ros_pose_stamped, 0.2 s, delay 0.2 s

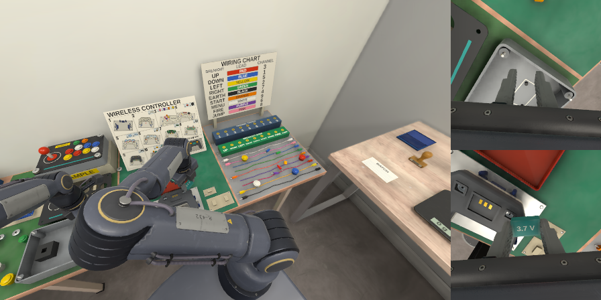R 424 -140 899, 0 0 -100, 38 -93 0, 39. L 509 197 891, 0 1 -100, -96 -28 0, 26. Base. Camera 36 -46 1527, 53 -40 -75, -60 -80 0
right_pose: {position: {x: 0.4236, y: -0.1398, z: 0.8986}, orientation: {x: -0.981, y: -0.193, z: -0.002, w: 0.000}}
right_gripper: {position: 0.0387}
left_pose: {position: {x: 0.5086, y: 0.1969, z: 0.8906}, orientation: {x: -0.799, y: 0.602, z: 0.003, w: 0.003}}
left_gripper: {position: 0.0256}
base: {forward: 0.0000, left: 0.0000, turn_left: 0.000}

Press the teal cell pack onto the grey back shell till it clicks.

right_pose: {position: {x: 0.4232, y: -0.1057, z: 0.9004}, orientation: {x: -0.999, y: -0.037, z: -0.001, w: -0.002}}
right_gripper: {position: 0.0278}
left_pose: {position: {x: 0.5080, y: 0.1965, z: 0.8903}, orientation: {x: -0.805, y: 0.594, z: 0.000, w: 0.002}}
